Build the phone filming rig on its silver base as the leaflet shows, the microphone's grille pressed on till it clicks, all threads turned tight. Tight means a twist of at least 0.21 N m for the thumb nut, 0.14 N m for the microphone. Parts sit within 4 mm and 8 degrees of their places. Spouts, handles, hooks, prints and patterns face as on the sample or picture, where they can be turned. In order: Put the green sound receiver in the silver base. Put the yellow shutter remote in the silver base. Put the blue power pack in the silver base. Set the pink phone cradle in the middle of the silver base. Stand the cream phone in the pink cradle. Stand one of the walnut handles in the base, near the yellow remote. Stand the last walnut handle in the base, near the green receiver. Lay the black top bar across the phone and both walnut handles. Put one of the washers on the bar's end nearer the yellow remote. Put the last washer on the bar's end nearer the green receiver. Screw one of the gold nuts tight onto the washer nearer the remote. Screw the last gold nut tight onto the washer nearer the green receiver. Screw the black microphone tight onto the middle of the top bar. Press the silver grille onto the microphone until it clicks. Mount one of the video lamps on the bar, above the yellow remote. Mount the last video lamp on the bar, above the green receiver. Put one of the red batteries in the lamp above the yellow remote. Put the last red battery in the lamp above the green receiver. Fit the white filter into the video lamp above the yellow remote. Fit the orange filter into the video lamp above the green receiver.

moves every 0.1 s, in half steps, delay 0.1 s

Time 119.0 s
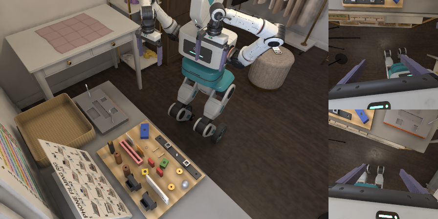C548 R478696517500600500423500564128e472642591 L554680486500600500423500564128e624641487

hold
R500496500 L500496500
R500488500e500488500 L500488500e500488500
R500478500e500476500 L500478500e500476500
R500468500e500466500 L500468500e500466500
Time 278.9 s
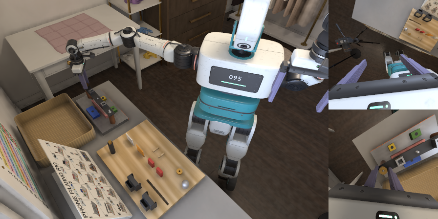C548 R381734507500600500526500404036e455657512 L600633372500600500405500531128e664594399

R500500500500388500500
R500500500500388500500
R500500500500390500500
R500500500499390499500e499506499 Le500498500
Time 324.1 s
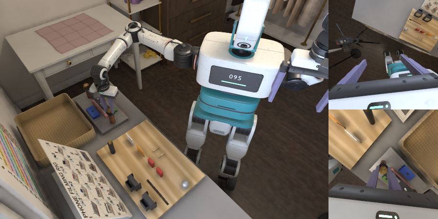C548 R424735456500600500403500524029e460654520 L600633372500600500405500531128e664593399

hold
hold
R499500501500490500500
R499500501500452500500e500504500
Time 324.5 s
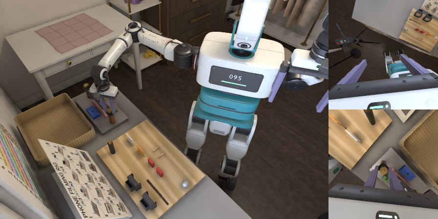C548 R424735455500600500403500523036e460654520 L600633372500600500405500531128e664593399

R500500500500412500500
R500500500500394500500e501504504
R500500500500390500500
R500500500500390500500
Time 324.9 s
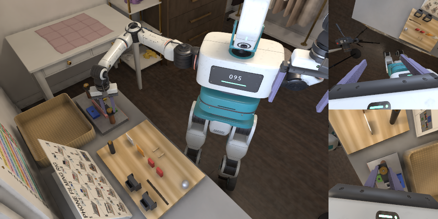C548 R424734455500600500409500459036e460655520 L600633372500600500405500531128e664593399

R500500500500390500500e500502500
R500500500500390500500
R499500501500390500500
R500500500500390500500e499502499
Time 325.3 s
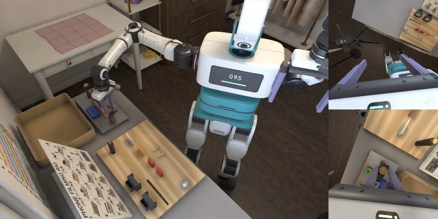C548 R424735455500600500460500409036e460655520 L600633372500600500405500531128e664593399

R500500500500390500500
R500500500500390500500
R500500500500390500500e499502499
R500500500500390500500
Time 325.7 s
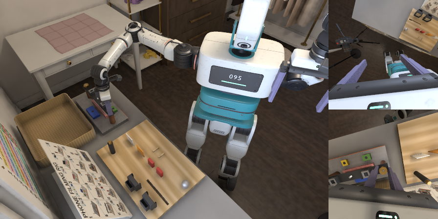C548 R424735456500600500550500413036e460655520 L600633372500600500405500531128e664593399

R500500500500390500500
R500500500500390500500e500502500
R499500499500388500500
R500500500500390500500
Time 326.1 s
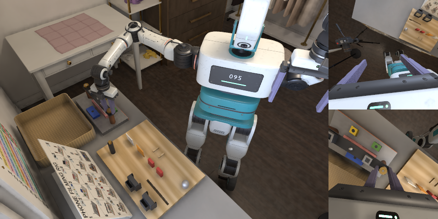C548 R424735455499600500598501479036e461654520 L600633372500600500405500531128e664593399

R500500500501390499500e499500499
R500500500501390499500
R500500500500390500500e499504499
R500500500500390500500
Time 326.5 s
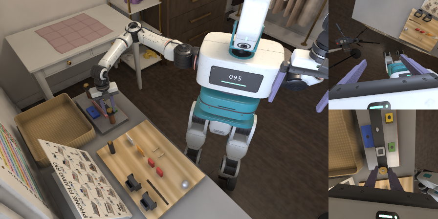C548 R424735455500600500581500559036e460654520 L600633372500600500405500531128e664593399

R500500500500390500500
R500500500500390500500e500502500
R500500500500390500500
R500500500500390500500
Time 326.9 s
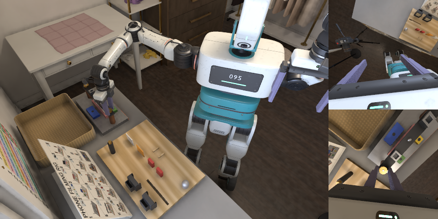C548 R424735455500600500511500599036e461654520 L600633372500600500405500531128e664593399

R500500500501396499500e497500497
R500500500501436499500
R500500500500478500500
hold
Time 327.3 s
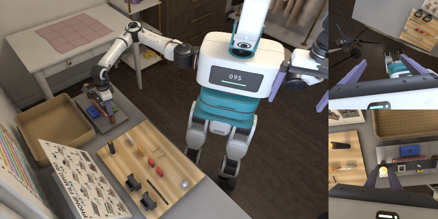C548 R424735455500600500453500588036e460654520 L600633372500600500405500531128e664593399

hold
R500500500500500500487
hold
hold
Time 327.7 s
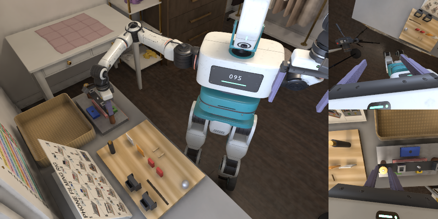C548 R424735456500600500452500588032e460654520 L600633372500600500405500531128e664593399

hold
R500500500500508500500
R500500500500548500500
R500500500500588500490e499504499
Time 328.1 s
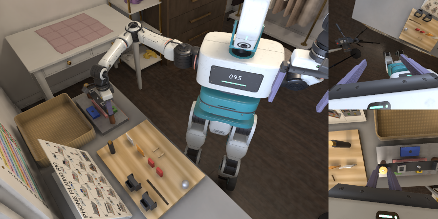C548 R424735456500600500458500591029e460654520 L600633372500600500405500531128e664593399

R500500500500606500500
R500500500500604500500
R500500500500580500500e499504499
R500500500500552500500
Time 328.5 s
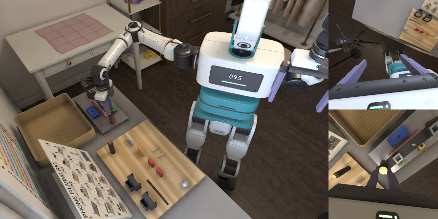C548 R424735455500600500531500595029e460654520 L600633372500600500405500531128e664593399

R500500500500540500500
R500500500500536500500
R500500500500536500500
R500500500500536500500
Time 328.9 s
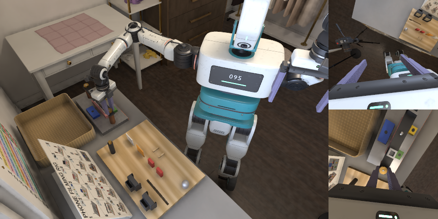C548 R424735455500600500559500581029e460654520 L600633372500600500405500531128e664593399

R500500500500536500500
R500500500500536500500
R500500500500536500500e500504500
R500500500500536500500
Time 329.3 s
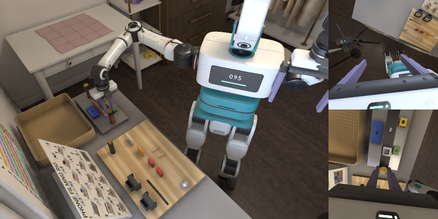C548 R424735455500600500579500561029e460654520 L600633372500600500405500531128e664593399

R500500500500536500500
R501500501500542500500
R501500501500568500500e500502500
R501500501500594500500
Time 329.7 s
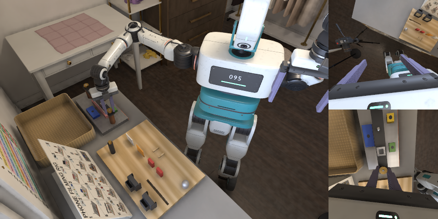C548 R424735455500600500594500533029e460654520 L600633372500600500405500531128e664593399

R501500501500606500500e499504499
R501500501500606500500
R501500501500580500500
R501500501500552500500
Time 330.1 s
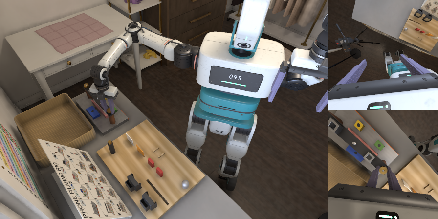C548 R424735455500600500591500458029e460654520 L600633372500600500405500531128e664593399

R501500501500540500500e499508499
R501500501500536500500
R501500501500536500500
R501500501501536499500
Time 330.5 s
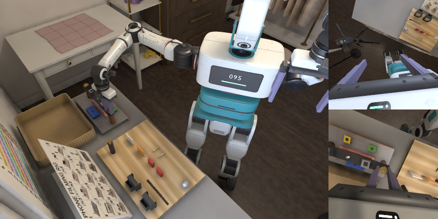C548 R424735455500600500574500433029e461655520 L600633372500600500405500531128e664593399

R501500501501536499500
R501500501500536500500
R501500501500536500500
R501500501500536500500
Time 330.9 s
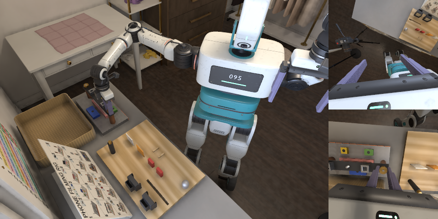C548 R424735455500600500553500415029e460654520 L600633372500600500405500531128e664593399

R503500500500536500500e499506499
R503500500501542499500
R503500500500566500500
R503500500500588500500e500502500
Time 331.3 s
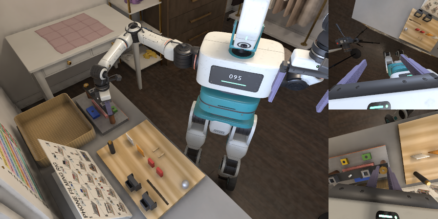C548 R424735455500600500529500404029e460655520 L599633372500600500405500531128e664593399

R503500500501576499500
R503500500500552500500
R503500500500540500500
R503500500500536497500
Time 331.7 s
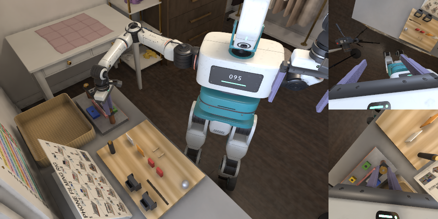C548 R424735455499600500472500404029e461654520 L599633372500600500405500531128e664593399

R503500500499536499500
R501500499500536500500e499504499
R501500499500536500500
R501500499500536500500
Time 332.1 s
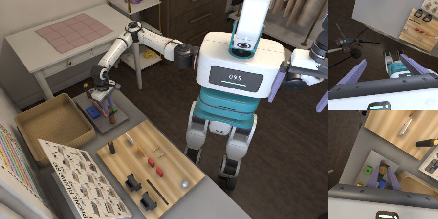C548 R424735456500600500447500415029e461655520 L600633372500600500405500531128e664593399

R501500499500536500500
R501500499500536500500
R501500499500536500500e499504499
R501500499499540499500
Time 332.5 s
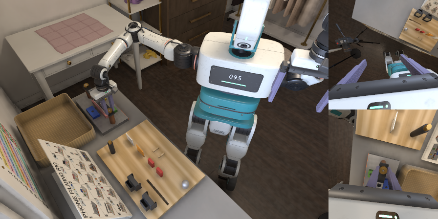C548 R424735456500600500425500433029e461655520 L600633372500600500405500531128e664593399

R501500499499566499500
R501500499500594500500e499502499
R501500499500608500500
R501500499500602500500e499502499
